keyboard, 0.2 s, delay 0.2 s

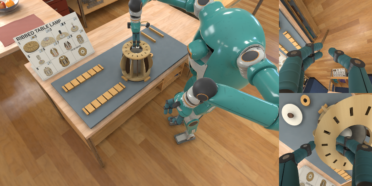R -8 737 926, 1 100 -2, 10 -2 -99, 42, tips 0 -30 145, 12 29 146, -12 29 146. L 141 661 369, -29 95 14, 23 21 -95, 12, tips 0 15 145, 12 -14 146, -12 -14 147. Base. Camera 953, 2 81 59, 100 -2 0

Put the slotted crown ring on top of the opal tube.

R> x15
